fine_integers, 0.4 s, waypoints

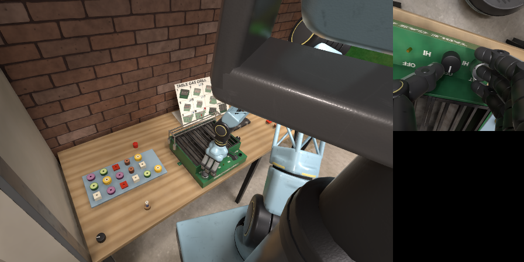R 502 -40 102, -4 5 -100, -58 81 6, 50, tips 0 -35 176, 30 31 178, 0 38 178, -30 33 178. Base. Camera -72 294 947, 69 -26 -68, -27 -96 9
50201,-3972,10151,9596,-29705,-941,4969,0,-3454,17560,3034,3141,17762,0,3844,17843,-3034,3261,17834,0,0,0

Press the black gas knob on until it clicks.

48985,-2384,9551,9573,-29597,-1258,4411,0,-3501,17514,3034,3153,17755,0,3275,17835,-3034,3177,17827,-42,0,-5
